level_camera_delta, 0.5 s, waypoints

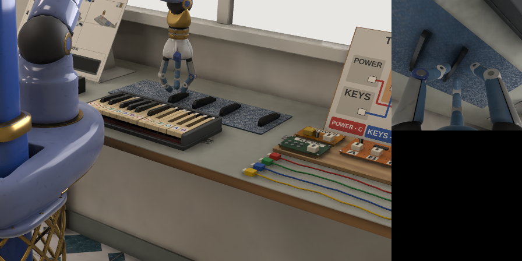R -27 565 1850, 1 100 1, -87 0 50, 28, tips 0 -22 147, 19 11 147, -19 11 147. Base. Camera 611, 2 35 94, 100 -5 0

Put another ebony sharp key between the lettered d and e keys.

R501518500500500501501t500500499i500501500m500500500 B500500500
